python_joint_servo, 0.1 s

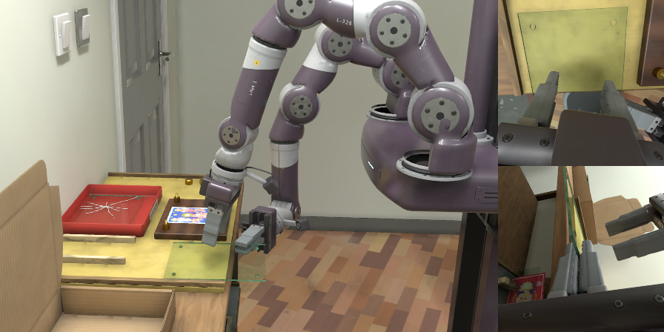R joints -3 66 72 44 -62 -91 89, 405 25 20, 42 91 0, 1 0 100, 6. L joints -15 33 31 97 -6 6 8, 462 87 78, 21 -5 -98, -21 -98 0, 54. Torso joints 747. Base. Camera 358 1248 613, 3 -95 -32, -100 -4 1
right.servo_j([-0.048, 1.150, 1.265, 0.762, -1.086, -1.584, 1.546])
right.gripper.move(0.006)
left.servo_j([-0.255, 0.572, 0.548, 1.694, -0.097, 0.106, 0.136])
left.gripper.move(0.054)
torso.move(0.747)
base.move(0.000, 0.000, 0.000)

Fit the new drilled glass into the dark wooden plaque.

right.servo_j([-0.055, 1.094, 1.290, 0.798, -1.062, -1.591, 1.536])
right.gripper.move(0.000)
left.servo_j([-0.285, 0.462, 0.507, 1.745, -0.085, 0.189, 0.167])
left.gripper.move(0.036)
